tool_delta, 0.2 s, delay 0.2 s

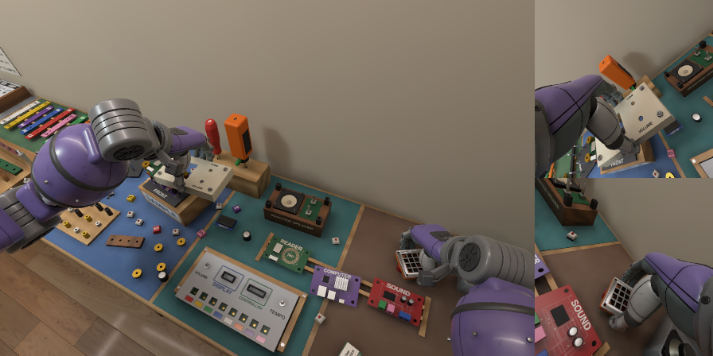R 263 604 295, 0 100 0, -4 0 100, 59, tips 15 9 125, 24 82 125, 6 83 126, -10 40 66. L -184 443 433, -12 99 8, -46 1 -89, 75, tips 14 -3 125, 21 -93 126, 3 -92 125, -13 -91 121. Base. Camera 630, -5 74 68, 100 7 0

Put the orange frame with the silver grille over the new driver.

R500500500500500500483t500510500i499495500m500495499r500500498 L500500500500500500485t500475499i500512501m500508499r500503500 B500500500
